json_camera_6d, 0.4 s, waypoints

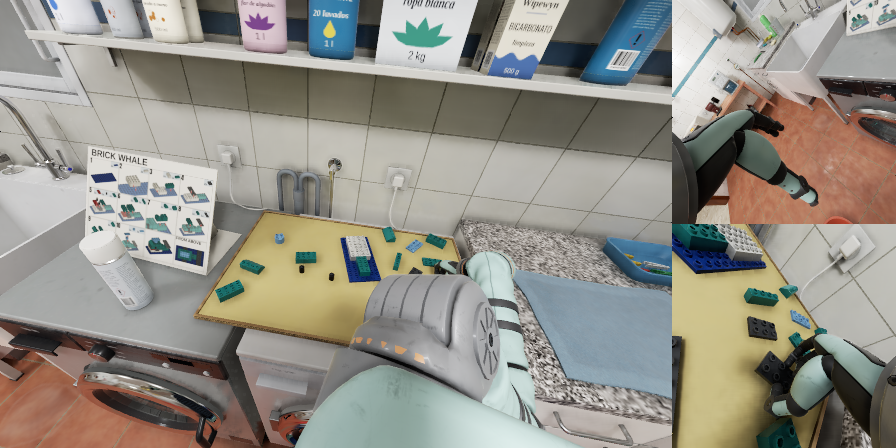R 305 177 728, -7 79 61, -12 -62 78, 16, tips 14 19 90, 14 59 91, 5 37 58. L -548 246 172, -7 79 61, 91 30 -28, 81, tips 13 10 103, 18 -89 104, 3 -90 105. Base. Head -66 36. Camera 1432, 7 -79 -61
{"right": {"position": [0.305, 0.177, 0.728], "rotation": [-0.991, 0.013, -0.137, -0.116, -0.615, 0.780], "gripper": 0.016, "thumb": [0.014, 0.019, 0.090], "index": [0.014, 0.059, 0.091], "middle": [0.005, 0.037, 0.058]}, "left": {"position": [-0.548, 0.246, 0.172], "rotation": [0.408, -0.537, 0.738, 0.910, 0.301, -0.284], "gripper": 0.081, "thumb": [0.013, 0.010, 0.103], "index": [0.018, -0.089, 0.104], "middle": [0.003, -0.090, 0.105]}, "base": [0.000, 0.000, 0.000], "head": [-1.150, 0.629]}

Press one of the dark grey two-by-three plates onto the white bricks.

{"right": {"position": [0.269, 0.134, 0.720], "rotation": [-0.990, 0.013, -0.137, -0.116, -0.615, 0.780], "gripper": 0.002, "thumb": [0.014, 0.022, 0.089], "index": [0.015, 0.055, 0.091], "middle": [0.005, 0.037, 0.055]}, "left": {"position": [-0.547, 0.246, 0.172], "rotation": [0.408, -0.537, 0.739, 0.910, 0.300, -0.285], "gripper": 0.081, "thumb": [0.013, 0.010, 0.103], "index": [0.018, -0.089, 0.104], "middle": [0.003, -0.090, 0.105]}, "base": [0.000, 0.000, 0.000], "head": [-1.150, 0.629]}
